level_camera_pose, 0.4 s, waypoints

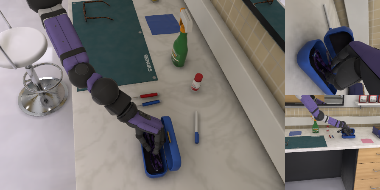R 56 683 300, 13 83 -54, 99 -8 12, 8, tips 14 37 122, 21 62 123, 4 58 123, -12 55 119, -28 58 108. Base. Camera 721, 3 81 59, 100 -4 0
R514671325513583446599492512008t500500500i500500500m500500500r500500500l500500500 B500500500

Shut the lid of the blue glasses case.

R514671325513583446599492512017t500495500i500503500m500505500r500510500l500507500
